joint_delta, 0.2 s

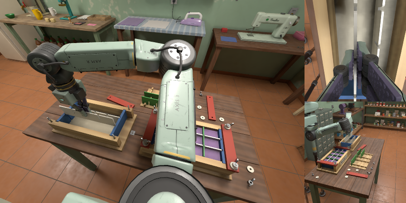R joints -1 110 -83 109 -68 90 21, 462 388 132, 0 -1 -100, 100 1 0, 3. Torso joints 618. Base. Camera 232 21 547, 65 18 -74, 27 -96 0

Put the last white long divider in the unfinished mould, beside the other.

R500498496502497497501497 B500500500
